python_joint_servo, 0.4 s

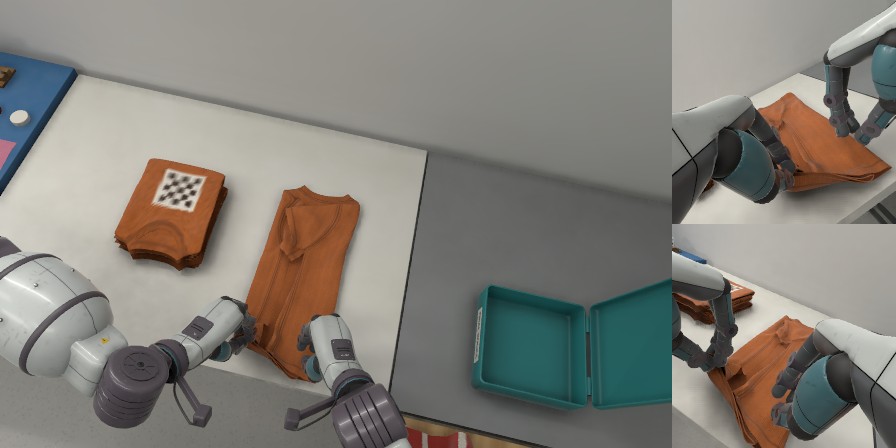R joints -7 74 48 140 74 -54 37, 543 -339 79, 10 31 -95, 98 13 15, 4, tips 21 39 152, 31 64 154, 6 63 154. L joints 128 14 -94 131 38 -88 108, 543 -220 80, 15 -26 -96, -95 23 -21, 0, tips 21 -51 152, 30 -64 153, 6 -66 154. Torso joints 275. Base. Camera 311 -360 986, 48 1 -88, 15 -99 7
right.servo_j([-0.123, 1.290, 0.829, 2.435, 1.287, -0.935, 0.653])
right.gripper.move(0.004)
right.move_thumb(0.021, 0.039, 0.152)
right.move_index(0.031, 0.064, 0.154)
right.move_middle(0.006, 0.063, 0.154)
left.servo_j([2.226, 0.246, -1.633, 2.284, 0.665, -1.537, 1.890])
left.gripper.move(0.000)
left.move_thumb(0.021, -0.051, 0.152)
left.move_index(0.030, -0.064, 0.153)
left.move_middle(0.006, -0.066, 0.154)
torso.move(0.275)
base.move(0.000, 0.000, 0.000)

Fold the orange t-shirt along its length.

right.servo_j([-0.126, 1.281, 0.833, 2.443, 1.292, -0.947, 0.651])
right.gripper.move(0.014)
right.move_thumb(0.021, 0.040, 0.153)
right.move_index(0.030, 0.076, 0.155)
right.move_middle(0.006, 0.076, 0.154)
left.gripper.move(0.001)
left.move_thumb(0.023, -0.060, 0.149)
left.move_index(0.029, -0.061, 0.151)
left.move_middle(0.006, -0.064, 0.153)
